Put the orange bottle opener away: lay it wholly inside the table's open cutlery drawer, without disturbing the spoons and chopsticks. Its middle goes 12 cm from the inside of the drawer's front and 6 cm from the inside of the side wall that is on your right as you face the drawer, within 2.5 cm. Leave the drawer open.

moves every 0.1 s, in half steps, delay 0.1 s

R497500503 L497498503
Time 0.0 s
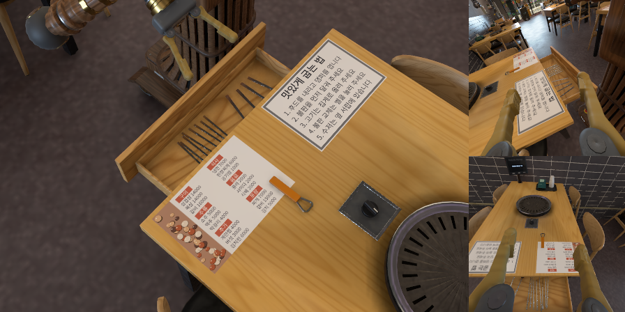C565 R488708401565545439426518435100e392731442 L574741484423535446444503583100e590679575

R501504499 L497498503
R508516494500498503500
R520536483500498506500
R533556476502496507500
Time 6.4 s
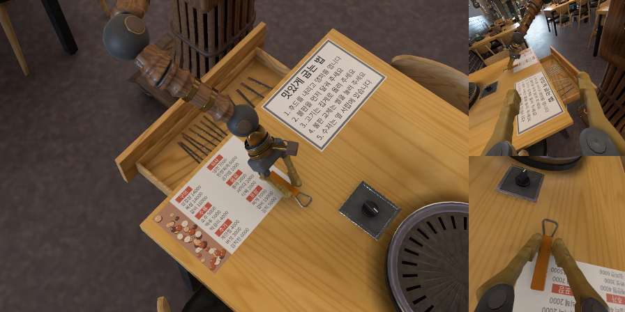C565 R533785364556569453435500424020e440712422 L574742484423535446444503583100e590679575

hold
hold
hold
hold
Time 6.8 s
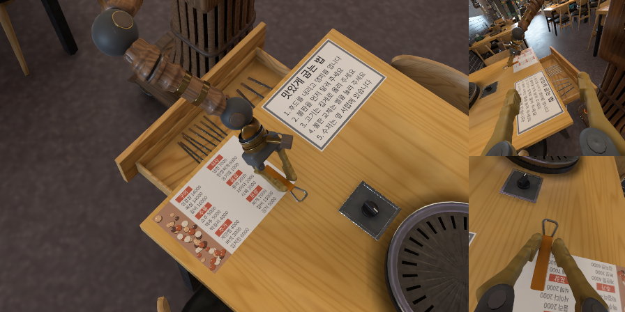C565 R530781365556568453435500424020e435710422 L574742484423535446444503583100e590679575

hold
hold
R482498511
R465498517
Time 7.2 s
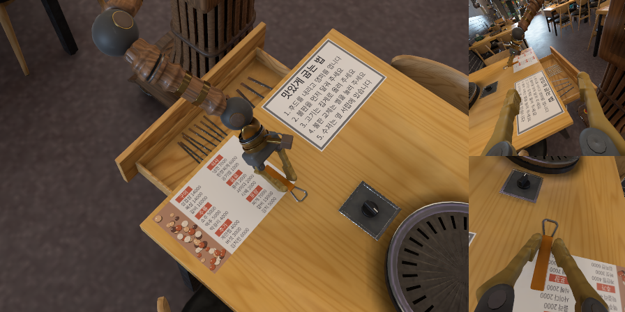C565 R530781366556568453435500424020e435710422 L574742484423535446444503583100e590679575

R436498529499502499500
R414498538
R393498549499500499500
R382498555499500499500
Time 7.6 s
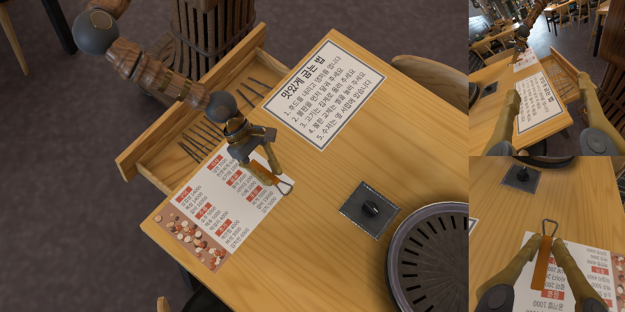C565 R520781370556568452435500424020e425712424 L574742484423535446444503583100e590679575

R377496558499500499500
R375496557500500497500
R375496557500500497500
R375498557499500499500e405588587
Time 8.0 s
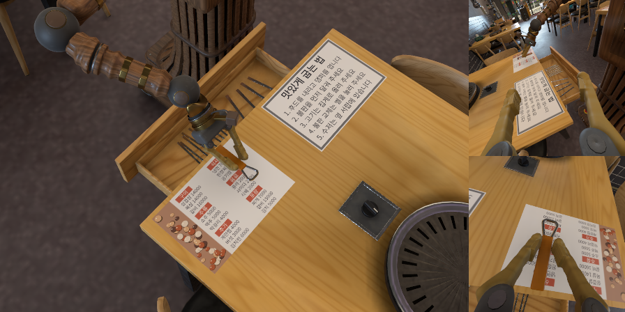C565 R499780380557566451435500424020e400723435 L574742484423535446444503583100e590679575

R375500557499500499500e415574596
R375506557499500499500
R375518554
R382534550
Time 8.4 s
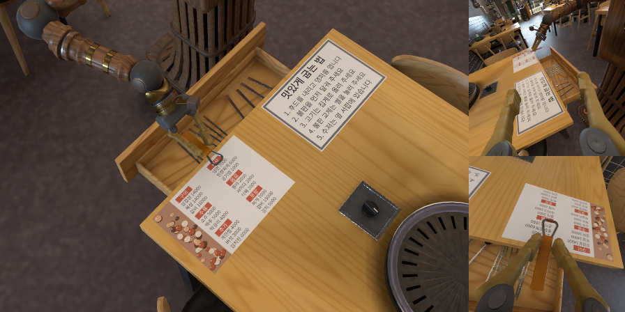C565 R478781390557565450435500424020e382740456 L574742484423535446444503583100e590679575

R401566537507500507500
R428594523513500515500
R459618506518500522500
R487626494520500523500
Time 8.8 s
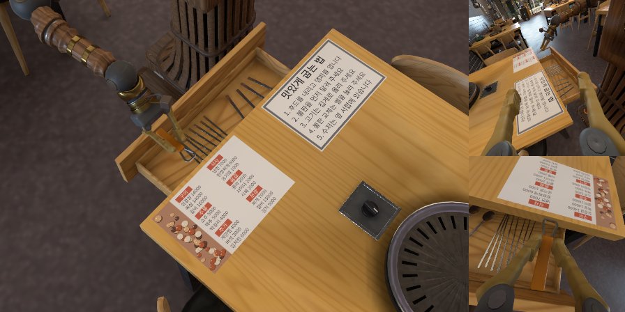C565 R463793395554570453435500424020e374744472 L574742484423535446444503583100e590679575

R509626481520500523500
R523616475517500520500
R526596475511500512500
R522576476
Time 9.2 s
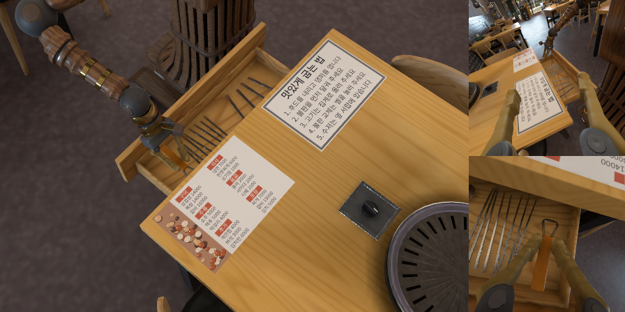C565 R465815392545581462435500424020e380741458 L574742484424535446443503582100e590679575

R504548474497502503500e584428395
R503530481499502501500e590420404
R507522495500500500500e588428418
R511518502e582450434
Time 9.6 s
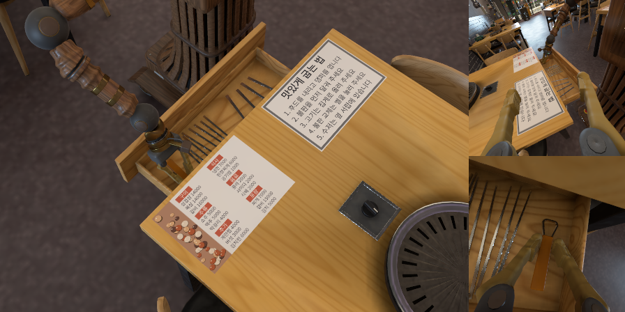C565 R468825388543582461434499425020e391733443 L574741484424535446443503582100e590679575

R506516503501498499500e572466447
R503516500
R500518500
R497518503503500500500
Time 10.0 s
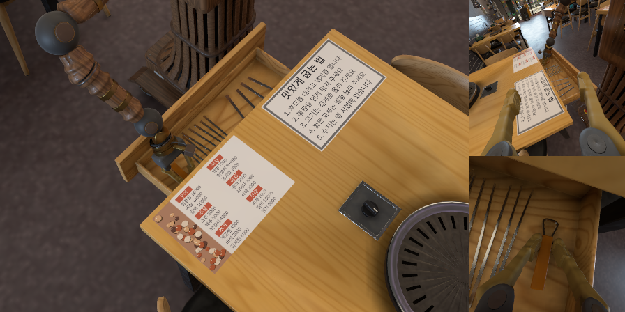C565 R470830387544581462435499424020e399728436 L574741484423535446444503582100e590680576

R497512503
hold
hold
hold
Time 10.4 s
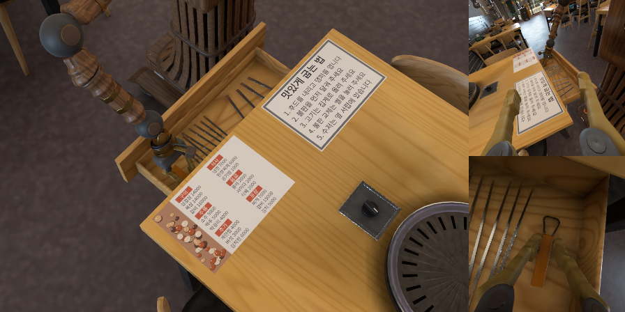C565 R470831387544582462435500424020e402728434 L574741484423535446444503582100e590679575

hold
R494500500501500501514
R494498500
R493496499
R488492495499502501500
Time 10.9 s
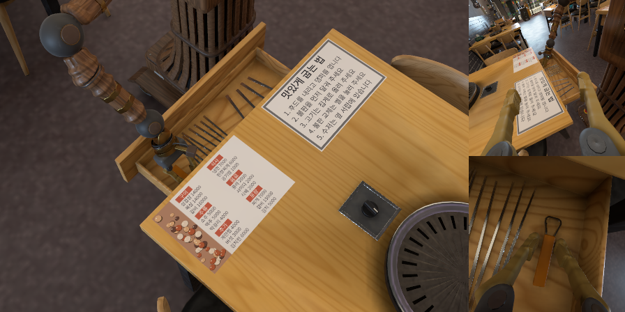C565 R471831388544582463435500424032e402728434 L574741485423535446444503582100e590680575

R484478497497502500500
R479462502497502500500
R478448507e455516535
R480446517
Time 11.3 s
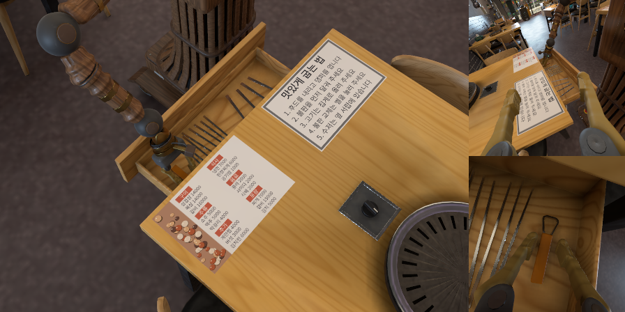C565 R469829388543582462435499424034e399728436 L574742484423535446444503583100e590680575

R480446522503500500500e450536549
R477436528503498500500e457526547
R473416530
R469396531497498494540
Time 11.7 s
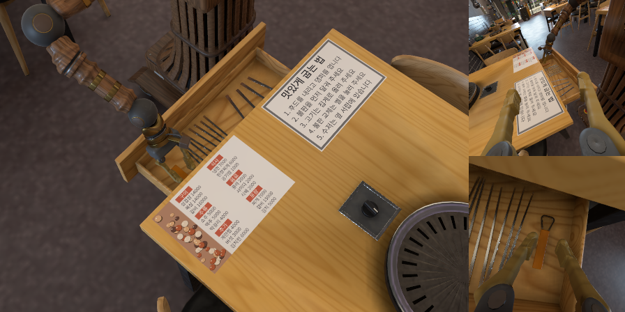C565 R466821390542582462434499425034e386737449 L574741484423535446444503583100e590679575

R467384530492498490540
R470382527488498486540
R476384521488498484540
R481396518489500485538
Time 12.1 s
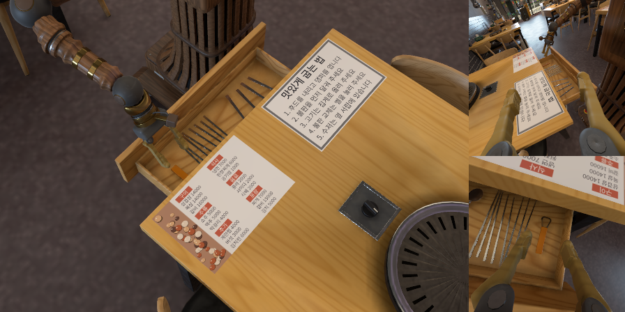C565 R461802395546579460434500424062e376740465 L574741484423535446444503583100e590679575

R486414512489500488500
R492440509492500490500
R496466504
hold
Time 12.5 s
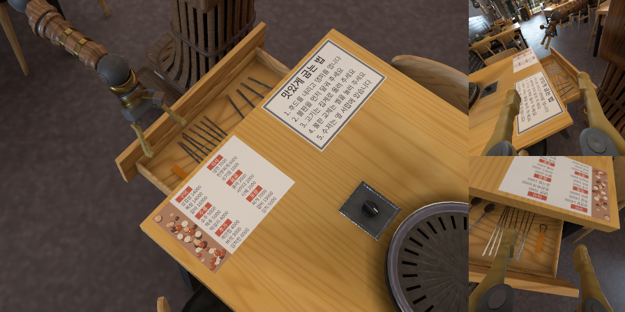C565 R458787398552573455435500424100e371741475 L574742484423535446444503583100e590679575

hold
hold
hold
hold
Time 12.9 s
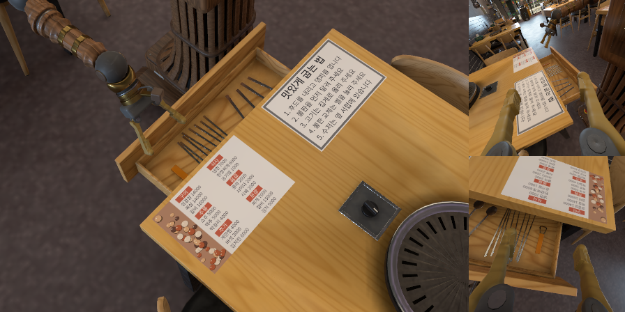C565 R458785398552572454435500424100e371741476 L574742484423535446444503582100e590679575

hold
hold
hold
hold
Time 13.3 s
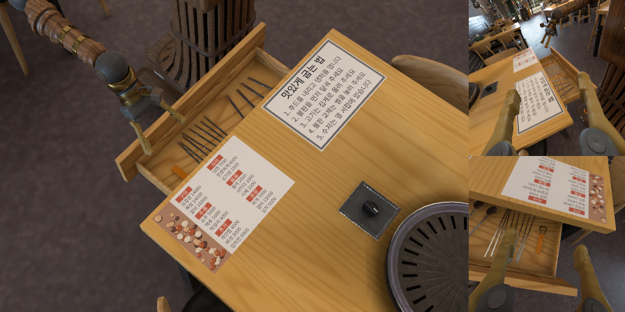C565 R458785398553572454435500424100e371741476 L574742484423535446444503582100e590679575

hold
hold
hold
hold
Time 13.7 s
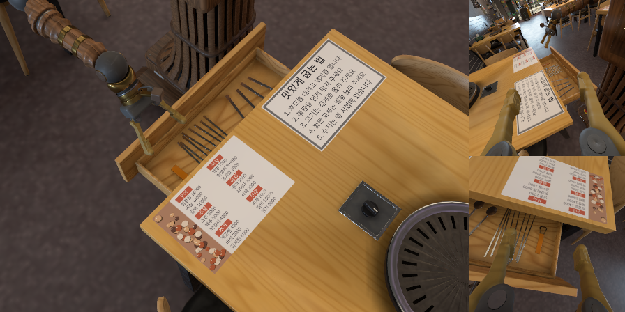C565 R458785398553572454435500424100e371741476 L574742484423535446444503582100e590679575

hold
hold
hold
hold
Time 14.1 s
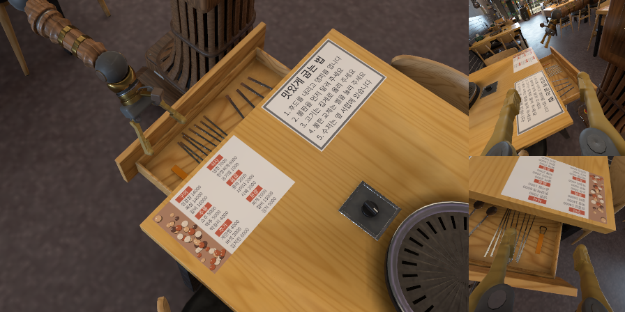C565 R458785398553572454435500424100e371741476 L574742484423535446444503582100e590679575

done
